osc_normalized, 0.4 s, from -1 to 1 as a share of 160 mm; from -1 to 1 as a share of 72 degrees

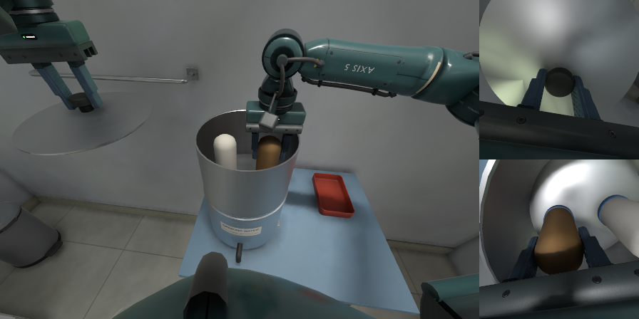R 424 -119 974, 0 0 -100, 19 98 0, 53. L 476 244 1101, 0 -1 -100, 0 100 -1, 35. Base. Camera 112 -11 1252, 73 -9 -68, -13 -99 0

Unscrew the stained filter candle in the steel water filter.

[-0.001, 0.000, 0.002, 0.004, -0.006, 0.672, 0.21, 0.000, 0.000, 0.000, 0.000, 0.000, 0.000, 1.00, 0.000, 0.000, 0.000]
